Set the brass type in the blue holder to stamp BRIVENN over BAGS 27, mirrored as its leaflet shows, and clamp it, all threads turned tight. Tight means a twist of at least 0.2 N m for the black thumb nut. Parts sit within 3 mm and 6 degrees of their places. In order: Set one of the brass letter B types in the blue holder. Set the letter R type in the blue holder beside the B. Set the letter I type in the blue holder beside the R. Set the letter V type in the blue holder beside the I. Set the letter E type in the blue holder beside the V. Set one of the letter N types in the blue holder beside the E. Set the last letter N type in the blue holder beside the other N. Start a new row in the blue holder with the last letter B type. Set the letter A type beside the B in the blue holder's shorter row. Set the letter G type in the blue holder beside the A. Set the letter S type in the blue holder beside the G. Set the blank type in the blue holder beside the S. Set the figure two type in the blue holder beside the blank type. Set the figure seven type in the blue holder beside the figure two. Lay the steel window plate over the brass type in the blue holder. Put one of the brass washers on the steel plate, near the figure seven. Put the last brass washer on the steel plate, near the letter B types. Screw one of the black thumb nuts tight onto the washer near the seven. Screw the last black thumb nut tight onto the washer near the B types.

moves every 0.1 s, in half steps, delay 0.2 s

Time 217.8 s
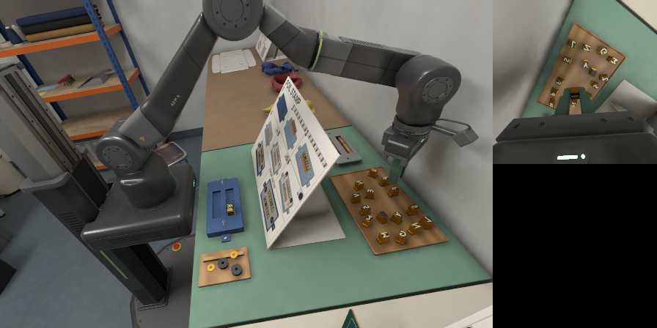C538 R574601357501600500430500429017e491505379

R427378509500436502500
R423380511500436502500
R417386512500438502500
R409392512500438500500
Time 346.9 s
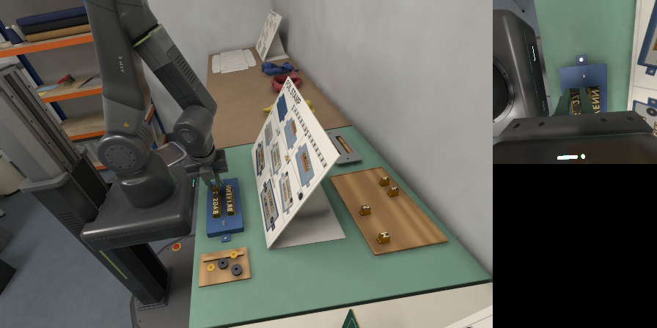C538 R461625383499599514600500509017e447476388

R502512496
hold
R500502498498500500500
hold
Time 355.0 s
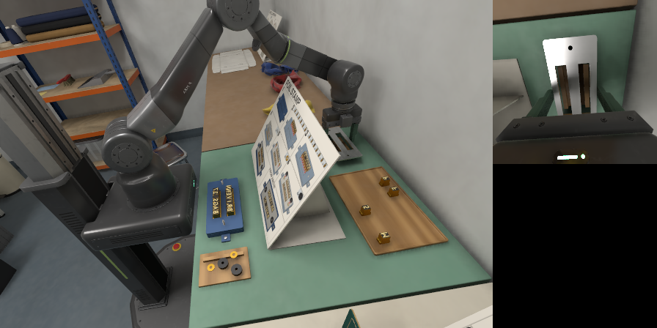C538 R566626425500600500600500509084e491512414

R487384491
R481384489
R475384486
R471386484
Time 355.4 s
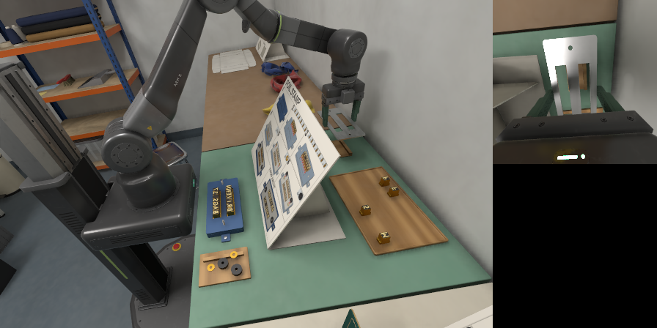C538 R564604424500600500600500509084e483501411

R465388480
R459392477
R448400472
R436408465
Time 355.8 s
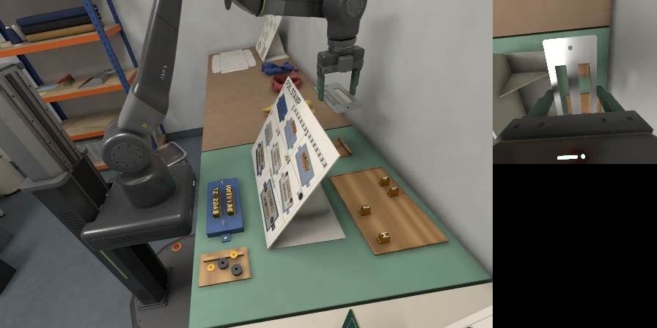C538 R558579420500600500600500509084e471490406

R423424459
R413440452
R403462447
R400482445
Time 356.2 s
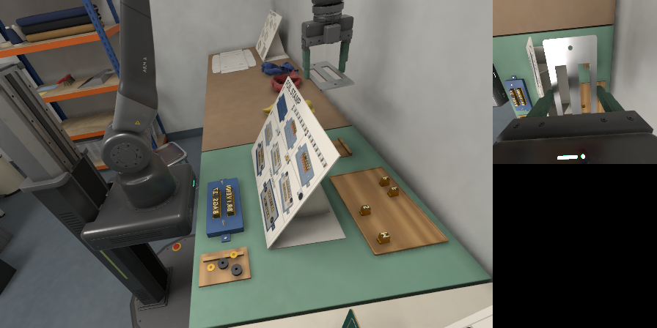C538 R545560413501600500600499509084e455480400

R400504445
R401522447
R405542449
R411554452
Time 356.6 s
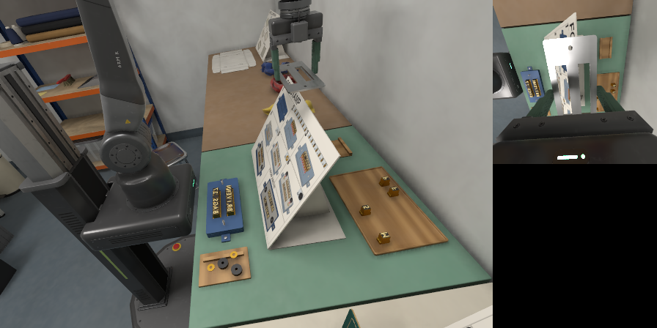C538 R524556402501600500600499509084e435472392

R419566456
R425574459
R429580461
R432582463
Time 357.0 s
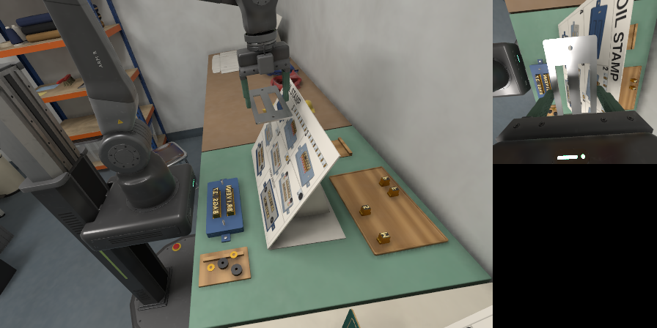C538 R505568391500600500600500509084e421470387

R436584465
R438588468
R438588468
R438588468
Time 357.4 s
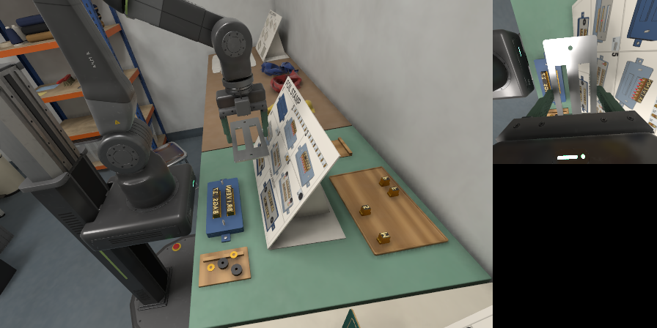C538 R490587383500600500600500509084e418470386

R440586468
R442584468
R450572472
R459558479
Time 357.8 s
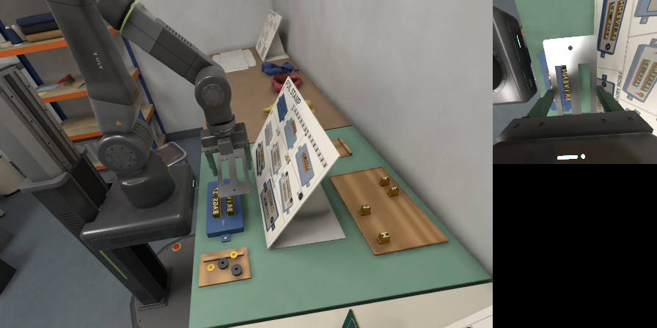C538 R477607376500600500600500509084e427471386

R473538486
R482522493
R492508497
hold
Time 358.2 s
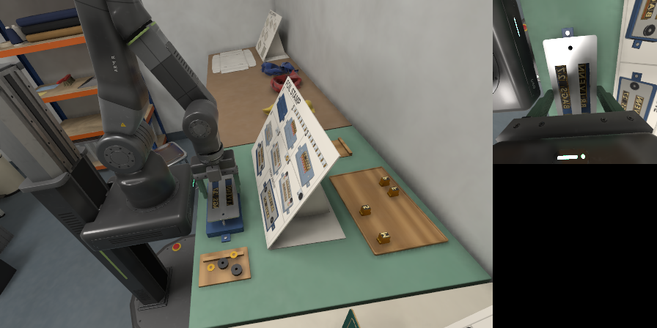C538 R468621371500600500600500509084e442474386

hold
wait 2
R500500500
hold
hold
